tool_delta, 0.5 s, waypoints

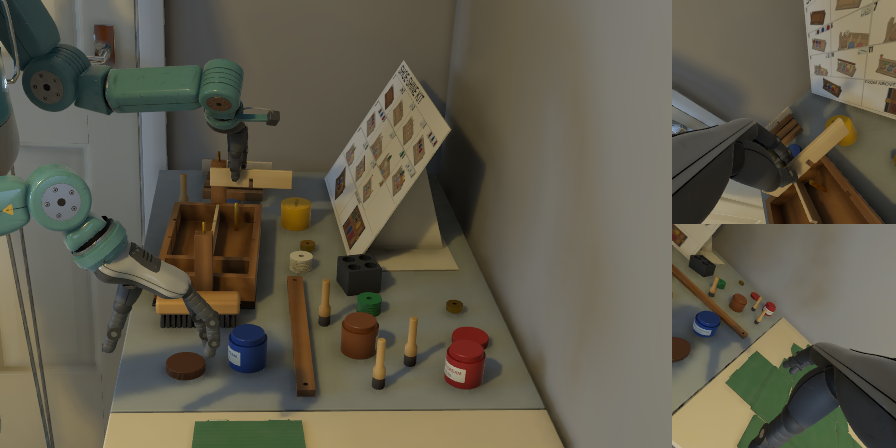R -179 636 1029, 0 100 0, 100 0 8, 96, tips 15 -12 123, 24 105 124, 6 106 125. L -146 668 1673, 1 100 4, 2 4 -100, 1, tips 15 -40 125, 24 -56 126, 7 -56 126. Base. Camera 800, 2 41 91, 100 -5 0

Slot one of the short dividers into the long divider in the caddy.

R500500500i500500500m500500500 L438538541501499499499t502487495i498507497m499508496 B500500500
